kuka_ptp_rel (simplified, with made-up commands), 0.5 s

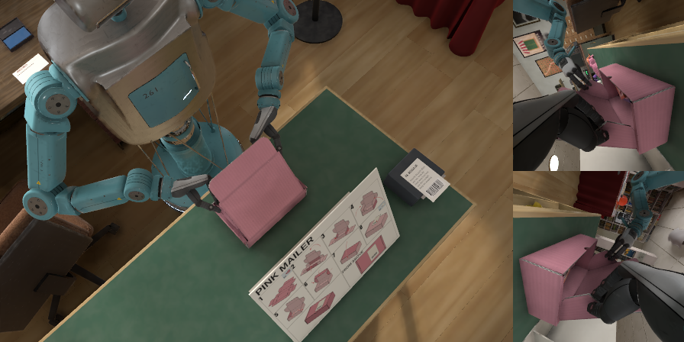R joints 22 45 -39 129 28 -31 -53, 481 -101 937, 90 12 -42, -8 99 9, 0, tips 15 35 123, 22 47 124, 4 51 125. L joints 21 46 -37 129 32 -32 -57, 481 109 936, 90 -11 -42, 8 99 -9, 0, tips 15 -38 123, 21 -50 124, 4 -52 124. Torso joints 288. Base. Camera 838 -170 1949, -33 19 -92, 67 74 -9

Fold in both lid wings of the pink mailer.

R: PTP_REL {A1 -2.61, A2 4.33, A3 1.50, A4 5.91, A5 2.39, A6 -1.36, A7 2.80}
R: GRIP(4.5)
R: SET_thumb({thumb_x -1.9, thumb_y -13.2, thumb_z 2.9})
R: SET_index({index_x 2.3, index_y 12.1, index_z 5.2})
R: SET_middle({middle_x -0.1, middle_y 4.2, middle_z 0.6})
L: PTP_REL {A1 -0.07, A2 0.02, A3 0.04, A4 0.07, A5 -0.05, A6 0.00, A7 0.02}
